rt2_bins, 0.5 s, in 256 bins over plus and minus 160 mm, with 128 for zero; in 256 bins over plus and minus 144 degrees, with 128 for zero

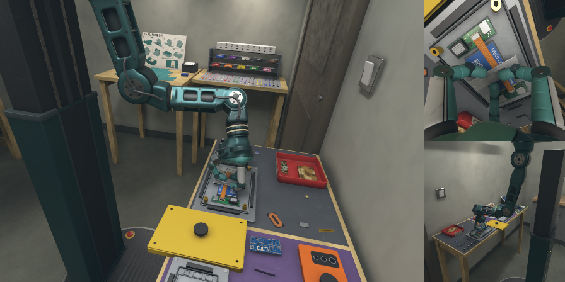R 422 -5 864, -7 -2 -100, -49 87 1, 24, tips 0 -23 136, 15 8 134, -18 10 136. Base. Camera 456 -562 1305, -15 87 -48, 98 20 6

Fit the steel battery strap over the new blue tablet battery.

0 128 128 132 128 128 128 240 128 128 128 128 128 128 128 128 128 128 128 128
